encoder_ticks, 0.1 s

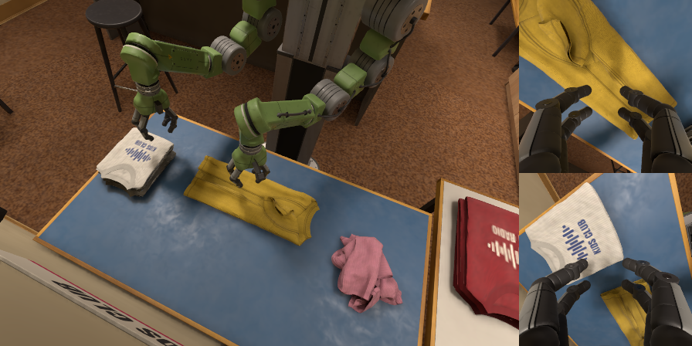R joints 19 -22 80 64 117 151 -57, 469 -332 968, 13 -4 -99, -90 42 -13, 49, tips 19 -32 147, 18 32 147, -18 33 147, -18 -32 147. L joints -27 -6 65 56 120 148 -80, 478 -8 926, 3 -2 -100, 68 -73 4, 40, tips 18 28 147, 18 -28 147, -18 -28 147, -18 28 147. Torso joints 717. Base. Camera 858 158 1615, -50 -17 -85, -41 91 6
2264,1795,2958,2776,3382,3767,1402,49,19,-32,147,18,32,147,-18,33,147,-18,-32,147,1737,1978,2792,2683,3410,3733,1141,40,18,28,147,18,-28,147,-18,-28,147,-18,28,147,717,0,0,2048

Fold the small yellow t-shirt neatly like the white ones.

2298,1825,2974,2708,3382,3760,1445,49,19,-33,147,18,32,147,-18,33,147,-18,-32,147,1704,2039,2743,2651,3418,3723,1101,40,18,28,147,18,-28,147,-18,-28,147,-18,28,147,721,0,0,2048
